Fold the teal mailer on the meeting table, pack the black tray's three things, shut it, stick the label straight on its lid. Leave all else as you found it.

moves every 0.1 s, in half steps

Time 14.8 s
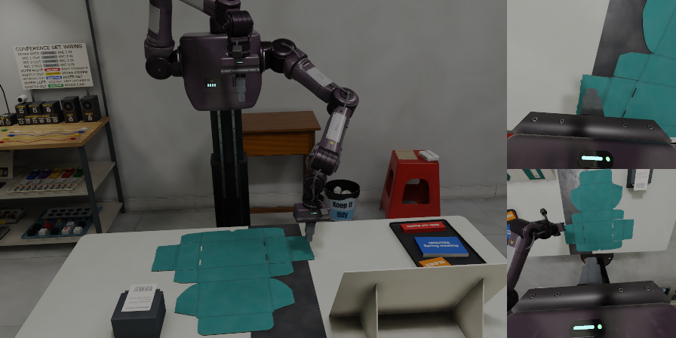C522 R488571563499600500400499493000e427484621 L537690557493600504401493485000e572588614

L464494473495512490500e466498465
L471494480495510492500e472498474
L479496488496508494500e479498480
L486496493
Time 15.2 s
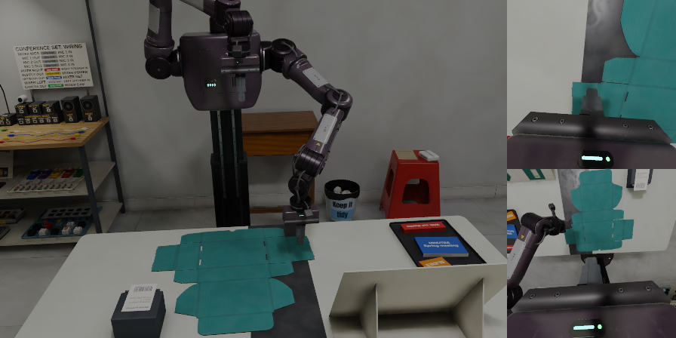C522 R488571563499600500400499493000e427484621 L530689552499600501400499493000e566588608

hold
L498498500498500500500
hold
hold
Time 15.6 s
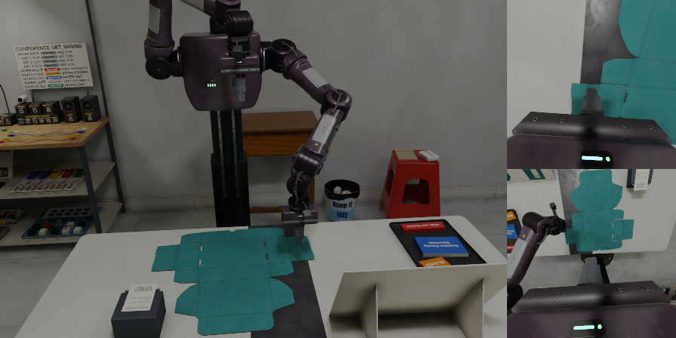C522 R488571563499600500400499493000e427484621 L530689551500600500400500494000e566588608

hold
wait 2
R498500502500502498500
R500500502500506498500
R504504500500510496500
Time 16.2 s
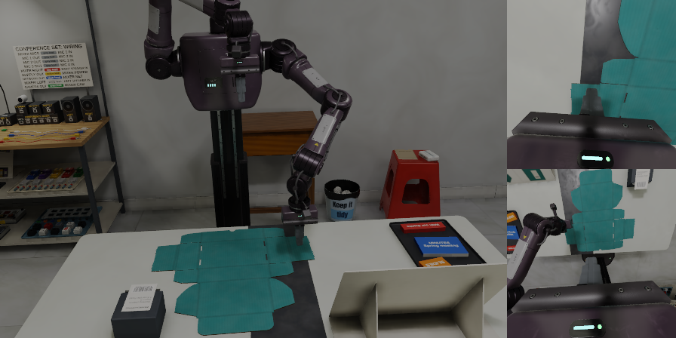C522 R488571563500600500400500495000e426484621 L530689551500600500400500494000e566588608

R508506499500512494500
R510506499502518494500
R512508497502522494500
R514512497503526492500
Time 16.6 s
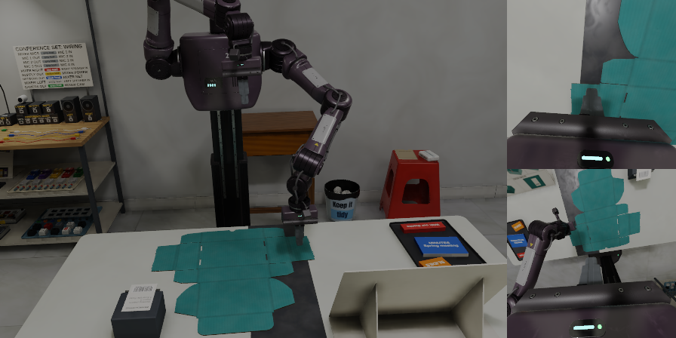C522 R491573562504600501400504508000e426486617 L530689551500600500400500494000e566588608

R516512497503530490500
R518514495503534490500
R519516493505540488500e496516470
R523516492507544486500
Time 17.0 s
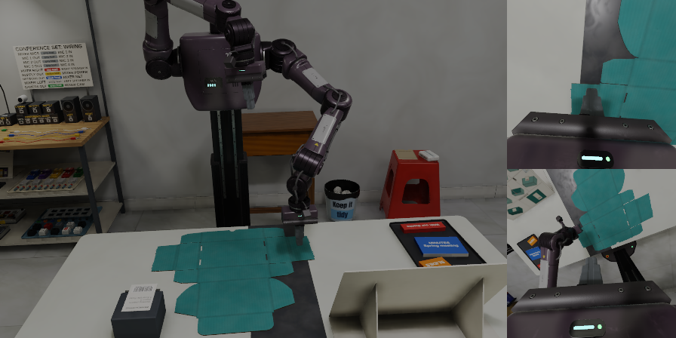C522 R496576561512599502407511534000e423488611 L530689551500600500400500494000e566588608

R523516490509548487500
R523518488509550487500 L498498504
R523518488511554487500
R523518486515560485500
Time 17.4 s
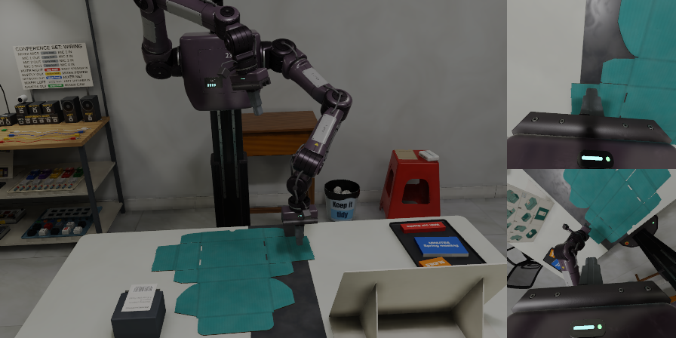C522 R502580557523597503429515568000e420494602 L530689551500600500400500494000e566588608

R521520484517564485500
R519522481519566485500e489538461
R518522477521568486500
R516522475525572486500
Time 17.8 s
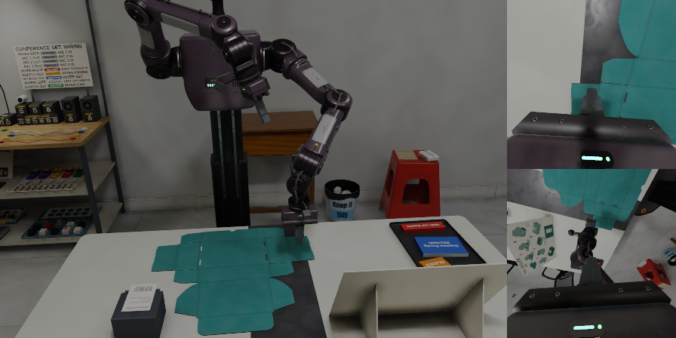C522 R506585553533594503467509594000e417502594 L530689551500600500400500494000e566588608

R512526475529576486500
R506530470531580486500
R500532468533582486500
R496536468535582489500
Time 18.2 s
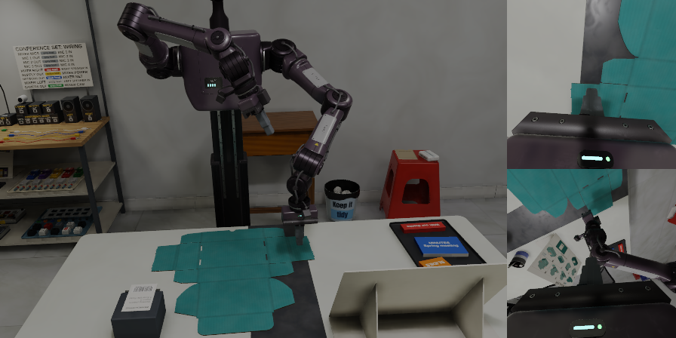C522 R509592545545589500533483593000e411514585 L530689551500600500400500494000e566588608

R491538465537584489500
R487542463539586489500
R481548464541586489500e482558479
R473554464543588491500e483562481
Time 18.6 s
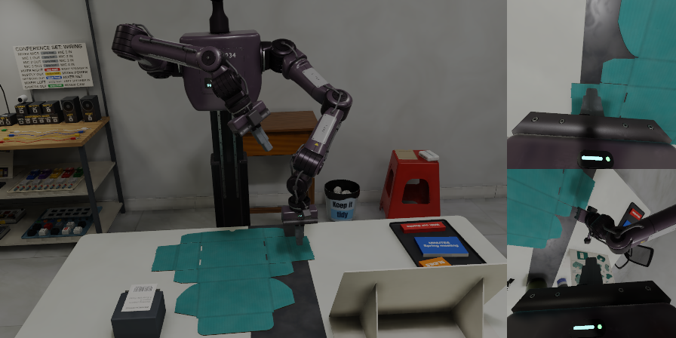C522 R507602537551586495578456545000e406527579 L530689551500600500400500494000e566588608

R466556465543588493500
R460562467543588493500
R454566471543588493500
R448570476543588493500
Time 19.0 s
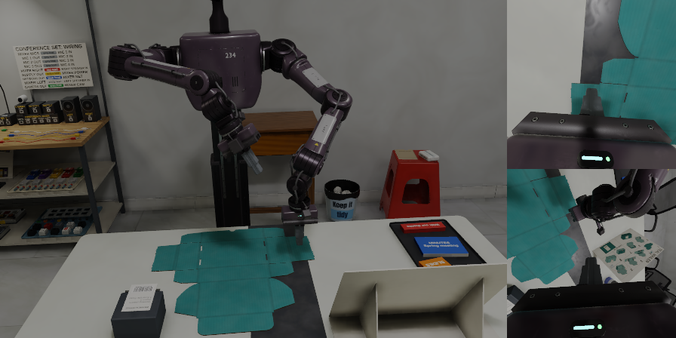C522 R499617529550586489581449471000e401542576 L530689551500600500400500494000e566588608

R441574478542588495500
R437576483540588497500
R435578489538586499500
R430580495538584499500
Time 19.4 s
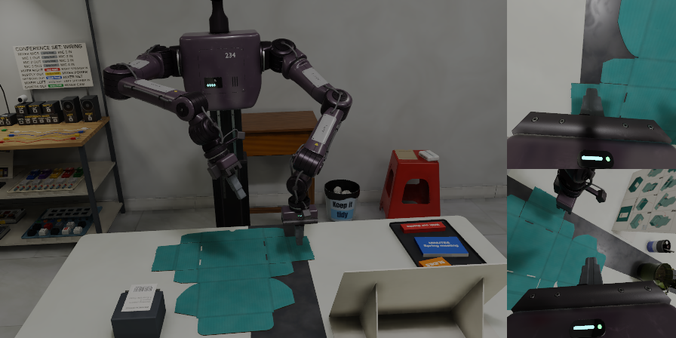C522 R487632525545588485546464419000e395556577 L530689551500600500400500494000e566588608

R428580501536582501500
R425580507532580502500
R425578511530576504500
R425574516528574504500
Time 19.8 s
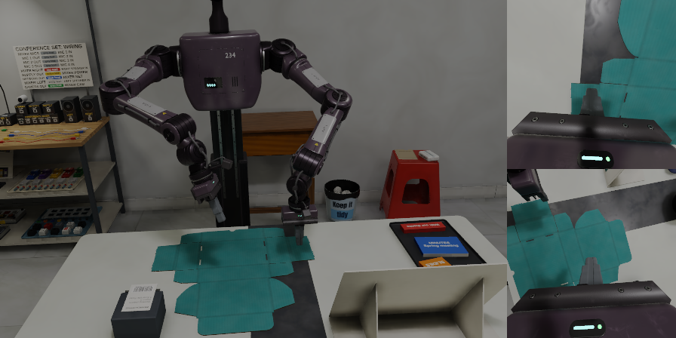C522 R469652525533593485480492402000e390568580 L530689551500600500400500494000e566588608

R424570520526572506500e485548519 L500498502
R426568525523568508500e489548519
R428564527521564508500e491542519
R432560531520558507500
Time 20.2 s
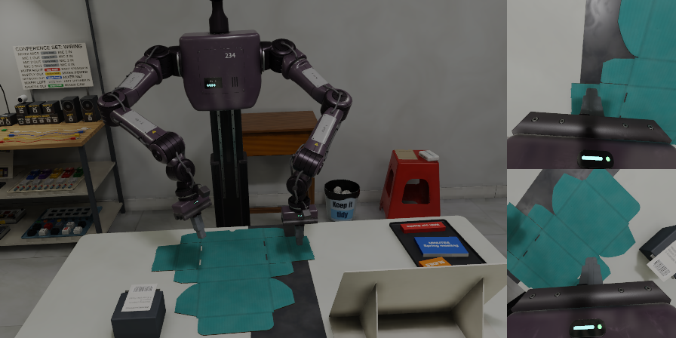C522 R453668530521597489433506426000e385578585 L530689551500600500400500494000e566588608

R434554531515554509500
R438550531513552509500
R443544532511548509500
R447538532511542509500
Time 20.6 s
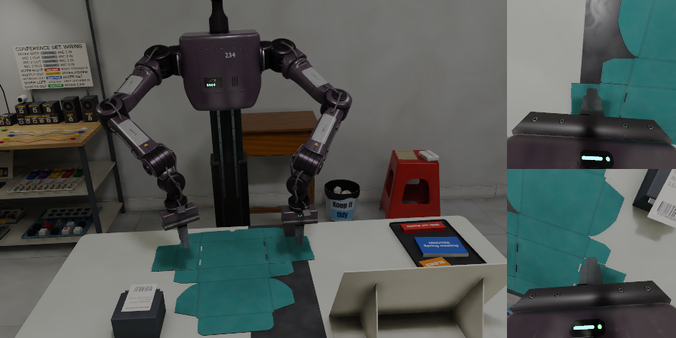C522 R439679536510599494409507459000e381584589 L530689551500600500400500494000e566587608

R454532531509536509500
R458528527507532509500
R462524523505526508500
R470518522506522506500
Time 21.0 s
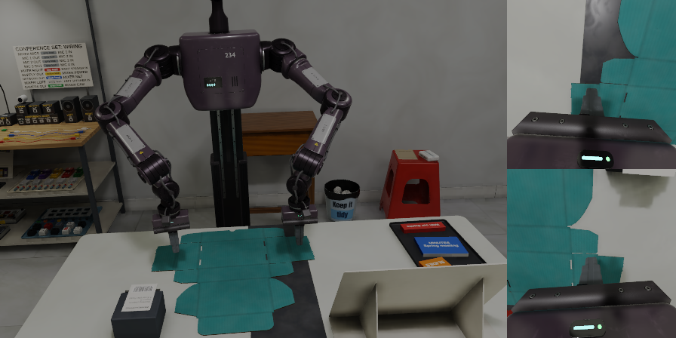C522 R429686542503600498401503483000e379587592 L530689551500600500400500494000e566587608

R477514516504518504500
R483510513502512504500
R491504509500506502500
R498500504500502500500
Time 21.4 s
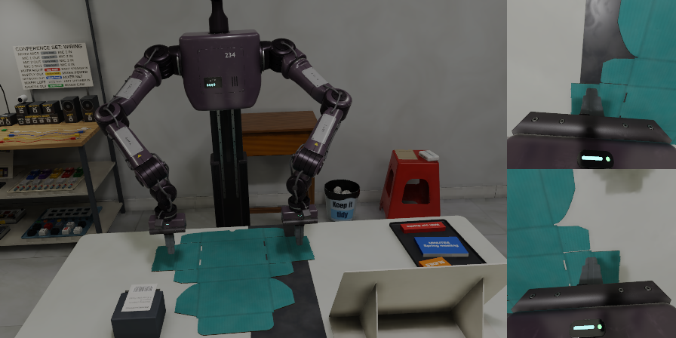C522 R425689545500600500400500493000e378588594 L530689551500600500400500494000e566587608

hold
R500498502 L500498502
hold
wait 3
R504498502
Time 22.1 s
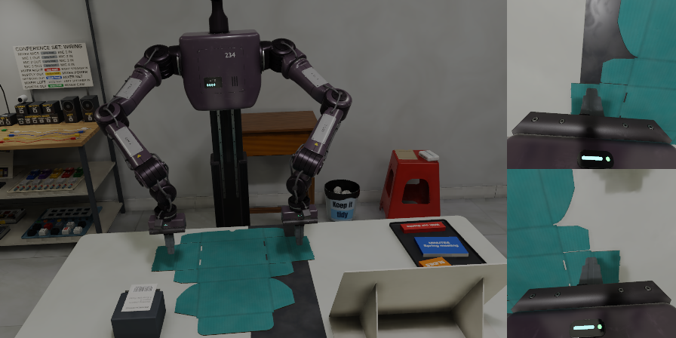C522 R425689545500600500400500494000e378588594 L530689551500600500400500494000e566587608

hold
hold
R495530492 L497532492
R490564479 L491564481
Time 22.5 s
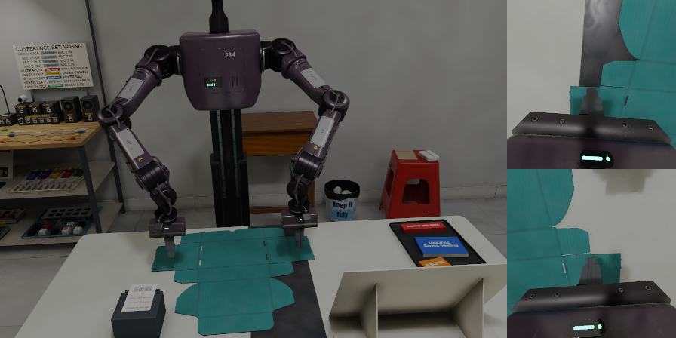C522 R425691544500600500400500494000e380589593 L530691550500600500400500493000e564589607

R488576473 L488578477
R488570473 L490572477
R495548486 L493550489500500498500
R502524500 L496524500
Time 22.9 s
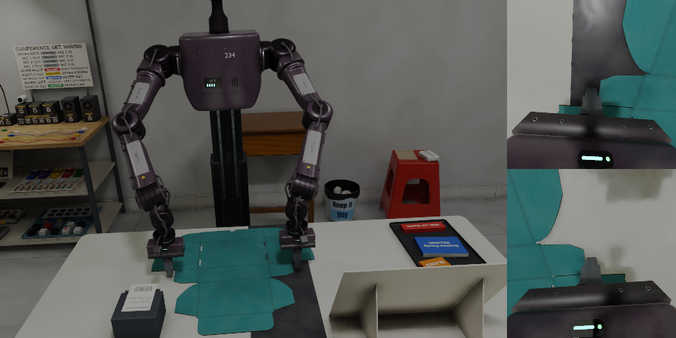C522 R424707538500600501400500493000e392595592 L527708545500600501400500494000e550595603

R506508506 L494506504
R508500507 L492500505
R510498503 L488500503
R510496501 L488498501
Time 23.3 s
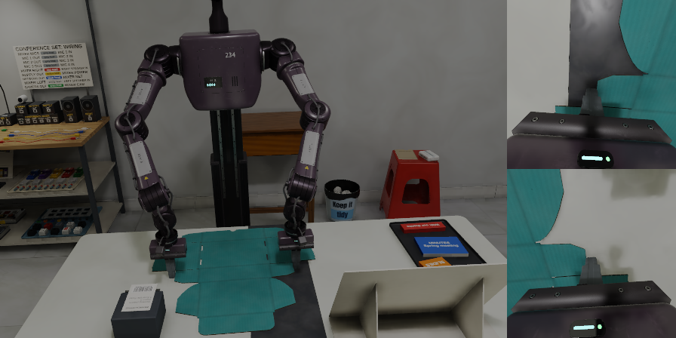C522 R425708539500600500400500494000e394595592 L527708546501600500400501493000e548595603

R508490503 L488490501500500502500
R508480503 L486482501
R514468503 L484470501
R518460503 L480460503
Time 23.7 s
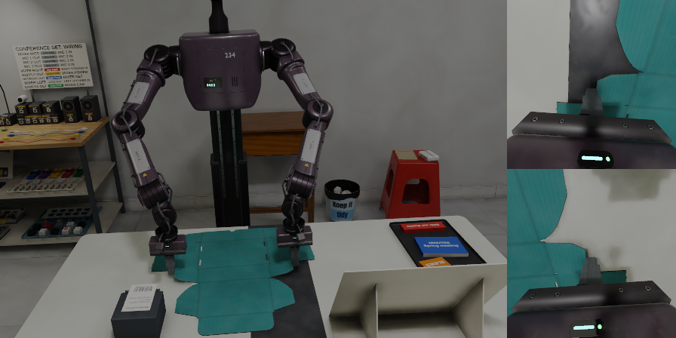C522 R425703538499600500400499494000e392594592 L525704545502600500400502493000e550594603

R526458506500498498500 L476456502
R532458504 L468458500
R540462505 L462462499
R546470505500500494500 L454468499
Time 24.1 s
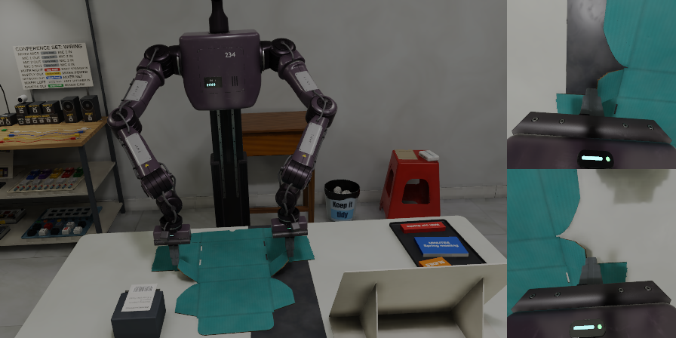C522 R429696539498600500400498493000e389592591 L522696545502600500400502493000e553592603

R556482506501500488500 L444482498499500512500
R564496507501498480500 L436496497499500520500e488502495
R560504506502500476500 L440504498498502524500
R556502504502500474500 L444502496496500526500
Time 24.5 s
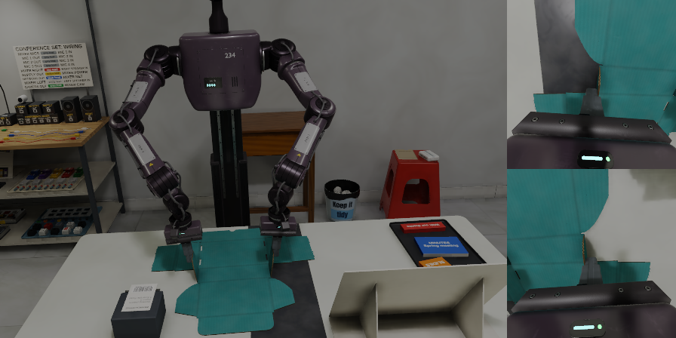C522 R443694539512599501401513493000e391593591 L508694544488599500401488493000e552592602

R554512508502500472500 L446512502498500528500
R552524508500500472500 L448524502498500528500
R548538508500500476500 L452538500498500524500
R544544505501500482500 L458544499499500518500
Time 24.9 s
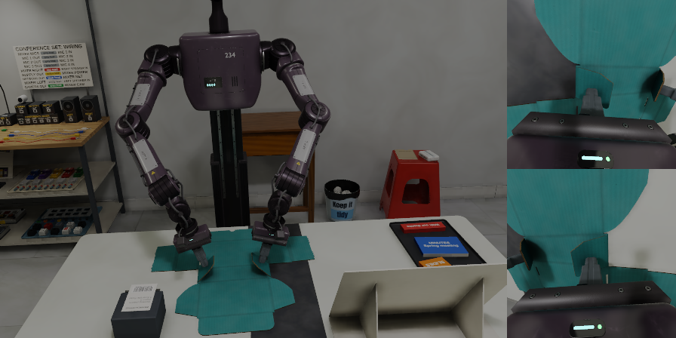C522 R454701541531595502405531493000e395597593 L497701544469595498405469493000e547596603

R530540504501500490500 L470538500499500510500
R518528503 L482526501
R508512505 L492512503
L496504504
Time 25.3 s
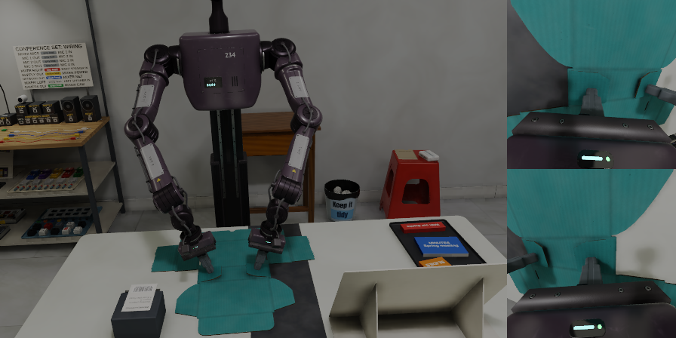C522 R457705540534594502406534493000e402599593 L494706543467594498406467493000e540599603

R504502504
L496504504500500502500
hold
hold
hold
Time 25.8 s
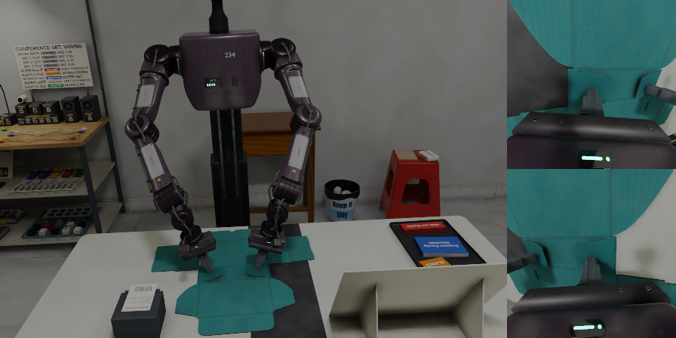C522 R457705540533594502406534493000e402599593 L494706543466594498406466494000e540599603

R492476503500500502500 L508476505500500496500
R478452502499500508500 L522452506501500492500
R458444501499500518500e457472489 L540446507501500484500
R449452508498500522500 L549452514502500478500
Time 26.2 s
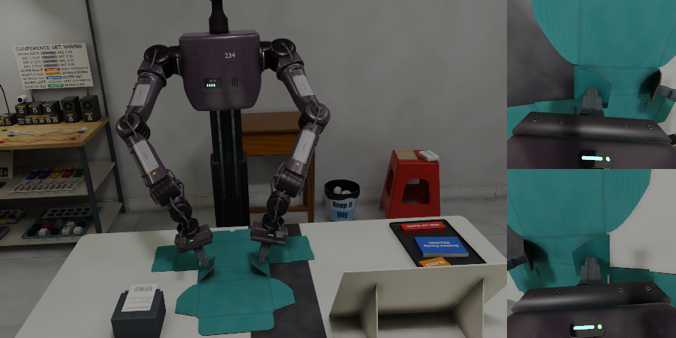C522 R452698540527596502404527493000e394596593 L499698543473596498404473493000e548596604

R438464529499500518500 L557464538501500480500e553478510
R429478559499500514500 L561478569501500486500
R428486583499500512500 L559486593501500488500
R429492591499500510500 L559492601501500490500
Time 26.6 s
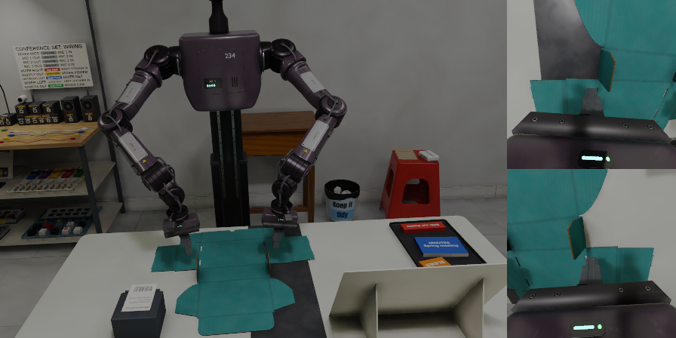C522 R439693549516599501402516493000e377594598 L510693554484599499402484493000e564593611

R412500574501500510500 L576500586501500490500
R396508548501500510500e441476536 L596508563501500490500
R389518530499500510500e450474530 L607518544503500490500
R390526520499500512500 L606526534503500490500
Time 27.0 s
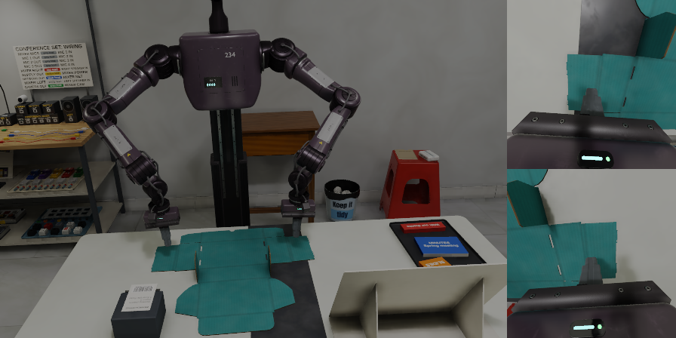C522 R416694564507600500400507493000e362589608 L532694572493600499400493493000e578589623

R409528511499500512500 L588528525501500488500
R433524507499500510500 L567524517501500488500
R464514505 L535512509
R488502503500500502500 L510502503
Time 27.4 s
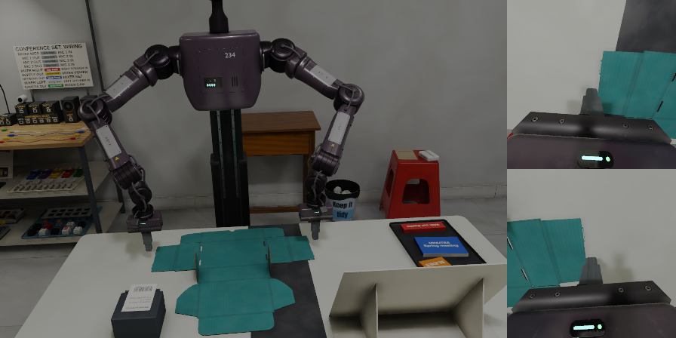C522 R401699565500600500400500493000e358588612 L546699575500600500400500493000e581588627

hold
R502498500
hold
hold
L502498502
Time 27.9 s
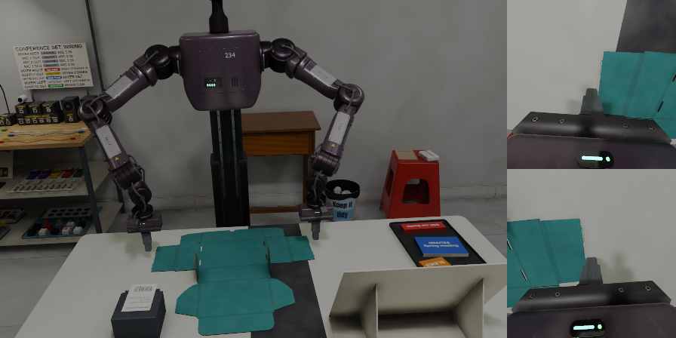C522 R400699565500600500400500493000e358588612 L546699575500600500400500493000e581588627

R502498500 L502500502
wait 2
L500498502
hold
R498514500 L498512502
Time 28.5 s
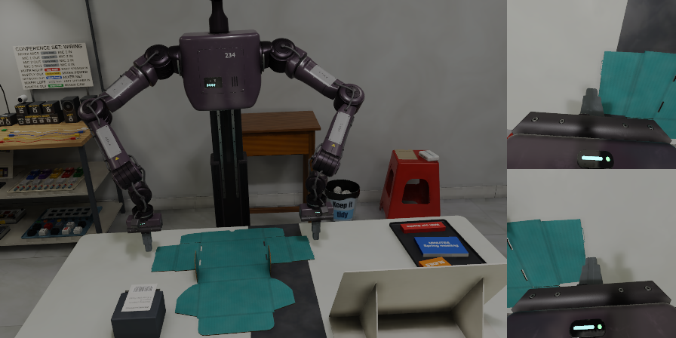C522 R401699565500600500400500493000e358588611 L547699575500600500400500493000e581588627

R498538498500498500500 L496538504e483516487
R500546498 L494546506e479518484
R502532500 L494532502
R506516504 L492516501
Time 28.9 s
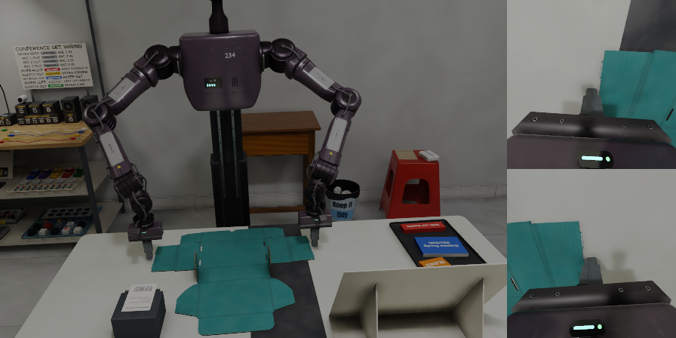C522 R401707564500600500400500492000e362592610 L545707576500600501400500493000e578591625

R510506505 L490504503
R512500503 L488500503
R512498503 L486500501
R512492501 L488496499
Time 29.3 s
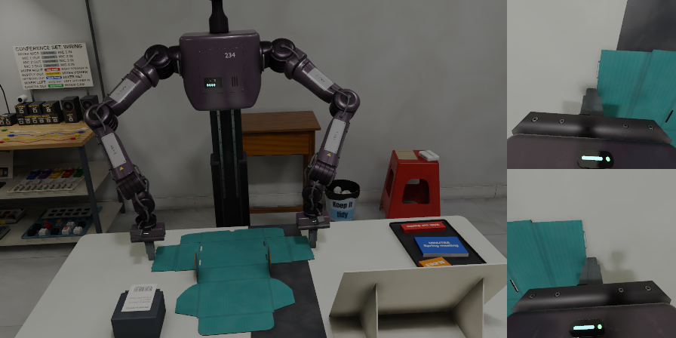C522 R402708565499600500400499493000e363593610 L544708576501600500400501493000e577592625

R512484501 L488486499
R514474501 L486474499
R518466503 L482466501
R522462504 L478462500
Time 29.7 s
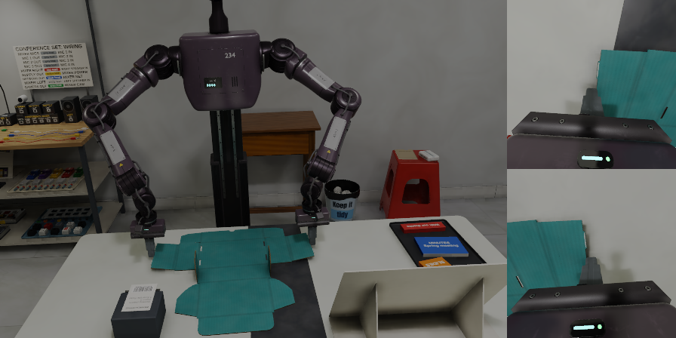C522 R403703565498600500400498493000e361591610 L543704576502600501400502493000e578591625

R528460504 L472460498
R534462504 L466462497
R538466503 L462464497
R542470503e509494485 L458470497
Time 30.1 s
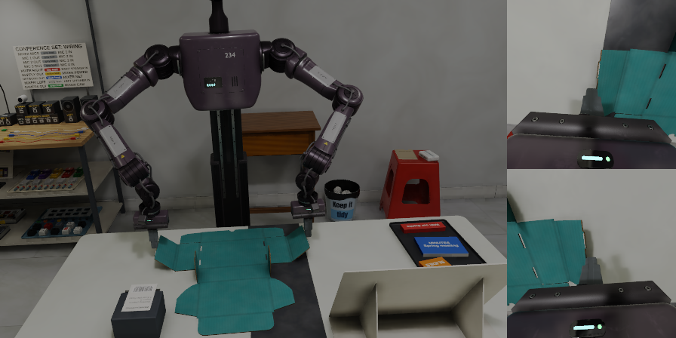C522 R407695565498600500400498493000e361589609 L539695575502600501400502492000e579588625

R546474503 L454476497
R521482510 L475482506
R474492520 L522492524
R458498549 L534498555
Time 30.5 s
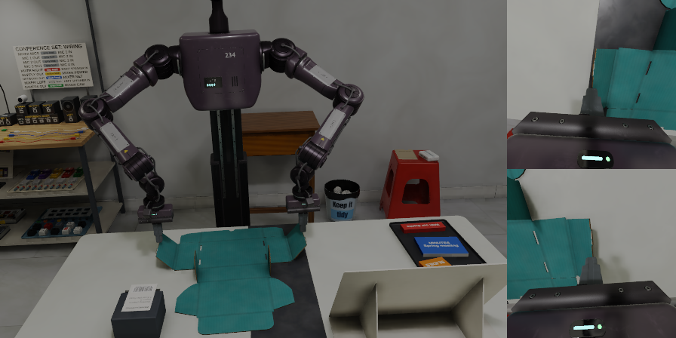C522 R409691567499600500400499492000e359587610 L537691577501600501400501493000e581587626

R486500587 L500500588
R518508608 L466508604
R535520603 L451518597e505508520
R543530573 L445530564
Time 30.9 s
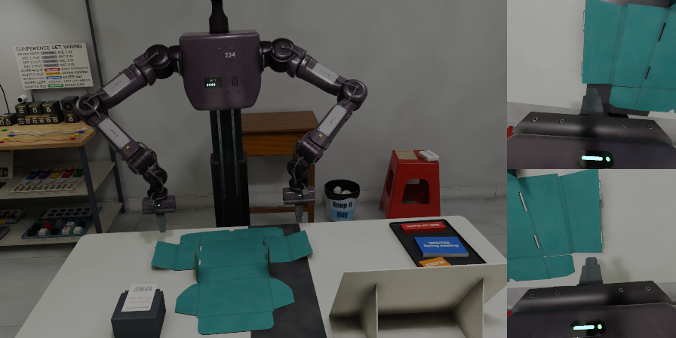C522 R411693588500600500400500493000e353587619 L532693597500600500400500493000e586586635

R550536532 L448536522
R538530505 L462530501
R518512499 L482514499
hold
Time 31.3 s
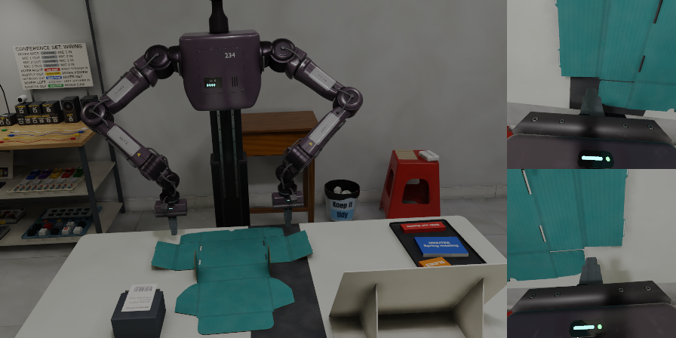C522 R418699591500600500400500492000e357592617 L524699600500600501400500493000e581592632

R500498506
hold
hold
hold
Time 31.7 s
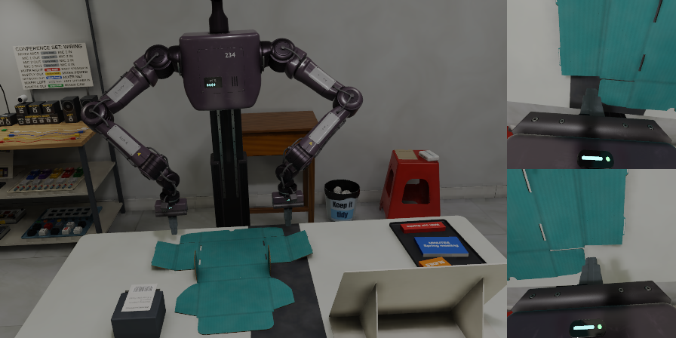C522 R418699592500600500400500492000e357592618 L524699600500600500400500493000e581592633

R500500498 L500500498
hold
hold
hold
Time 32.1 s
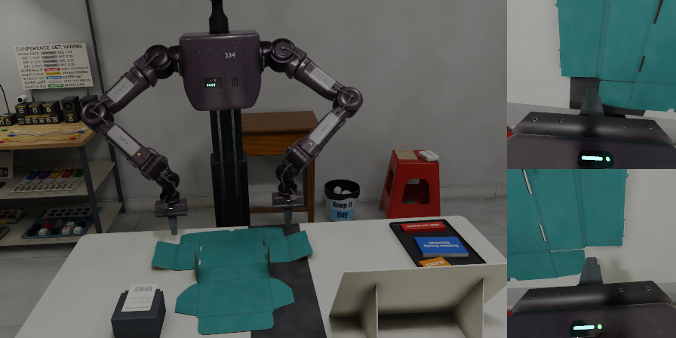C522 R418699591500600500400500492000e357592617 L524699600500600500400500493000e581592632

R498524504e509506493 L498526504
R498548504 L494548506500498500500
R502542502 L494542504
R504524502 L496524502
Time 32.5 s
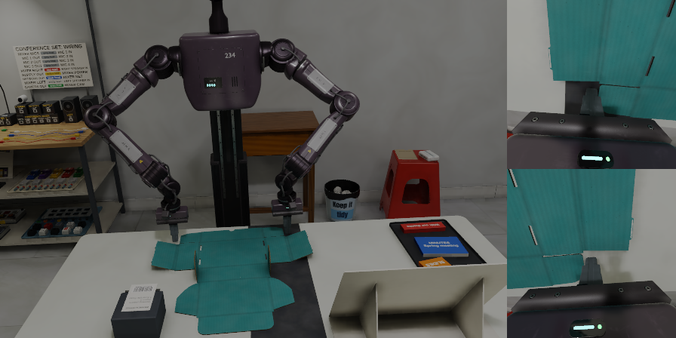C522 R419707592500600500400500492000e360595617 L523707600500600501400500492000e578595632

R506510502 L492510503
R508502503 L490502501
R512498503 L488502501
R510498501 L484500501
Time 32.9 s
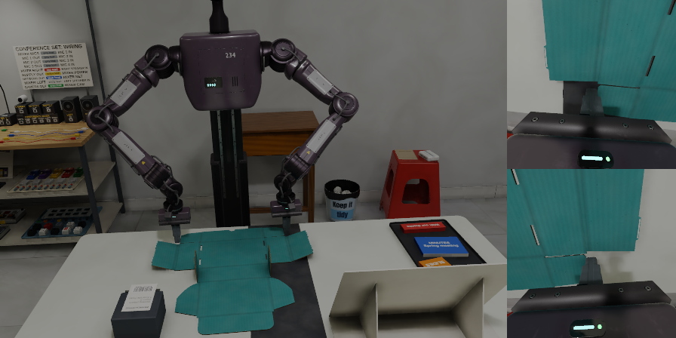C522 R421708592500600500400500492000e361596616 L522708600501600500400501492000e577597632

R506492500 L484492501
R504482500 L486484501
R510470503 L484470501
R516462503 L482462501
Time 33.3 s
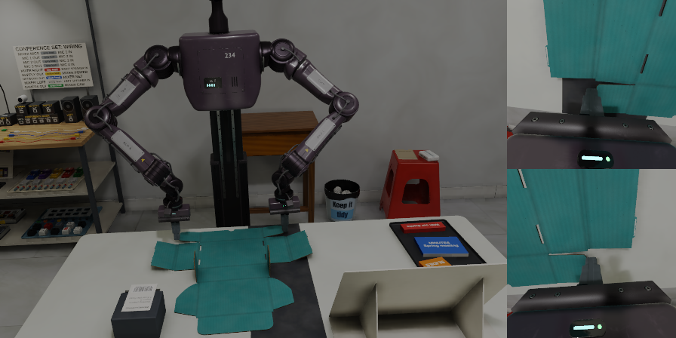C522 R420705592499600500400499493000e360595616 L521705600501600501400501492000e578596631

R524460504 L476458498
R532460504 L470460498e497494486
R538464505 L462462497e491498481
R544470505 L454468497
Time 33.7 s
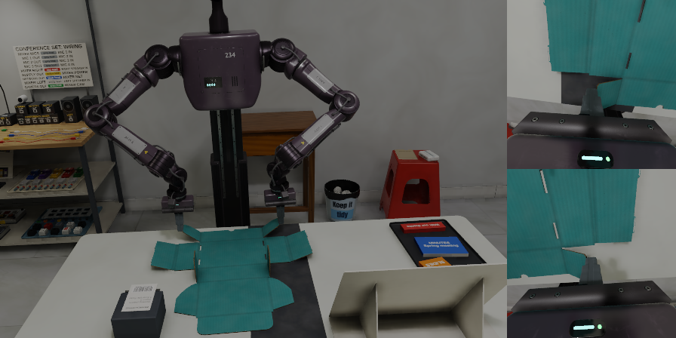C522 R425695592498600500400498493000e361594615 L516695600502600501400502492000e578595629

R554482506501498488500 L444482496497500512500
R564496507501498480500 L436494495497500520500
R558504508502500476500 L440502496498500524500
R556502506502500472500e496500506 L442504498498500528500
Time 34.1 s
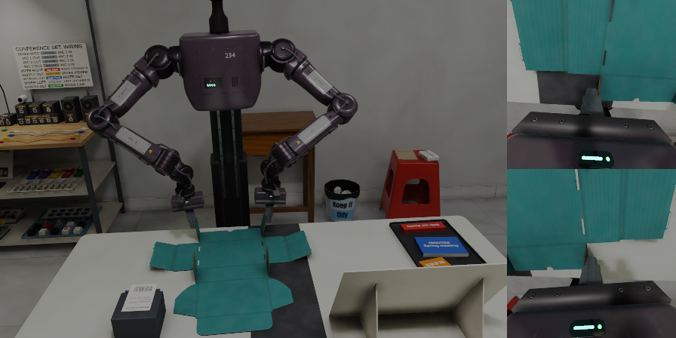C522 R438694593512599502401513492000e363596615 L504694598488599500401488492000e576597629

R554512506500500472500e500502506 L446514498496500528500
R552526506500500474500 L448524498496500528500
R548538508502500476500 L452538498498500524500
R542546505501500480500 L458546499499500520500
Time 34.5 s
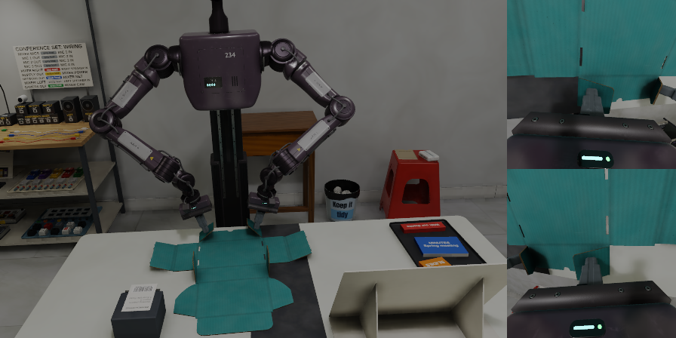C522 R449701594531595503405531493000e364599616 L492701598469595498405469492000e574600631

R530540504501500488500 L470540498
R518528503 L482528501
R508514503 L490514501
hold
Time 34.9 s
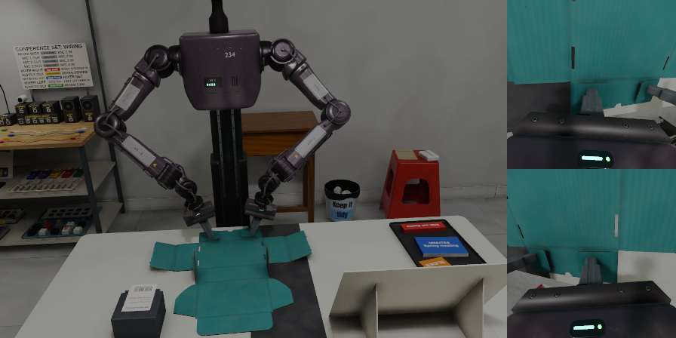C522 R452705594534594503406534492000e367602617 L489706597467594498406467492000e571603631

L496504502500500502500
hold
hold
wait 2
R492478501500500504500 L508478503500500496500e511486493
